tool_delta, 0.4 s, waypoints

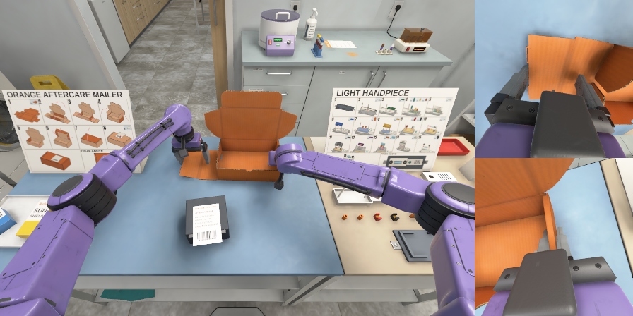R 156 597 523, 3 75 66, 100 0 -4, 13. L -166 608 524, 10 99 0, 99 -10 -5, 94. Base. Head 0 49. Camera 629, 0 75 66, 100 0 0

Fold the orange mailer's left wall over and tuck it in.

R498499504500501500495 L501519477501500500500 B500500500
